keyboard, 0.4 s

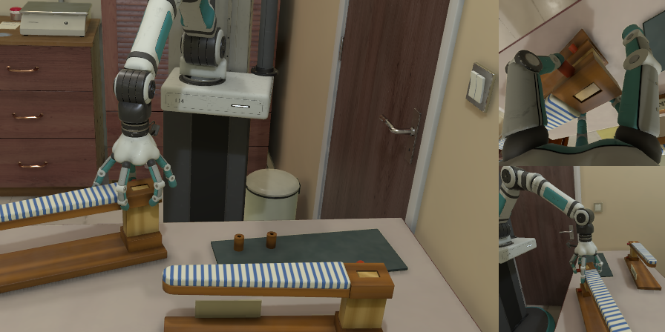R -215 675 1214, 0 100 0, 33 0 -94, 91, tips 0 -55 147, 89 -29 145, 28 41 146, -33 46 147, -89 -29 145. Base. Camera 1629, 3 44 90, 100 -6 0

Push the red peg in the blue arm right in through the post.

> d2 f3 w3 k2 q1 j2 x15 middle 2 1 0
